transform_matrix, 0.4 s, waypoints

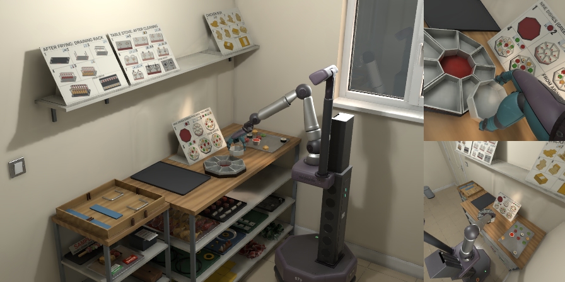R 540 162 99, 0 -1 -100, 88 47 0, 87, tips 15 -3 125, 24 99 126, 7 99 125, -10 42 56, -22 42 51. Base. Camera -1120 2803 1406, 53 -76 -37, -82 -58 0
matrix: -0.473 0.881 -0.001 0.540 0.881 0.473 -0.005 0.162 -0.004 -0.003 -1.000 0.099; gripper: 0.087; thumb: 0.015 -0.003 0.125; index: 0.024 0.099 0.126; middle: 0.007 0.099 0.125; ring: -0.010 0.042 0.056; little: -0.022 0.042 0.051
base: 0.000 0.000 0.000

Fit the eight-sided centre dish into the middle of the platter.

matrix: -0.643 0.766 0.002 0.549 0.766 0.643 0.005 0.273 0.003 0.005 -1.000 0.097; gripper: 0.072; thumb: 0.016 0.021 0.126; index: 0.023 0.087 0.127; middle: 0.006 0.088 0.125
